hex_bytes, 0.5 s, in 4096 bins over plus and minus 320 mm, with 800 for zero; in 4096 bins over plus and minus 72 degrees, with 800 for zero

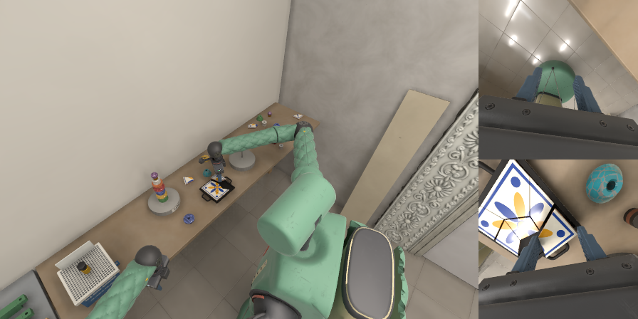R -128 1082 935, 0 100 0, -31 0 95, 61. L -316 1043 347, 0 100 0, 24 0 97, 52. Base. Camera 1139, 0 71 70, 100 1 0

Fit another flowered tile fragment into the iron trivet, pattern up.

8068048268047F77FF7D0800800800800800800862800800800
